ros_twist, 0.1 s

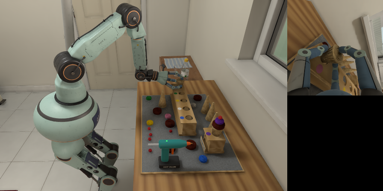R 552 196 886, 96 -3 -27, 11 -86 49, 38, tips 0 -30 146, 17 10 146, -28 16 146. Base. Camera 305 -843 1487, 1 83 -56, 100 -3 -3

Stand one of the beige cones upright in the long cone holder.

twist: {linear: {x: 0.000, y: 0.000, z: 0.000}, angular: {x: 0.00, y: 0.00, z: 0.00}}
gripper: {position: 0.041}
thumb: {thumb_x: 0.000, thumb_y: -0.021, thumb_z: 0.005}
index: {index_x: 0.027, index_y: 0.016, index_z: 0.006}
middle: {middle_x: -0.026, middle_y: 0.013, middle_z: 0.005}
cmd_vel: {linear: {x: 0.000, y: 0.000}, angular: {z: 0.00}}
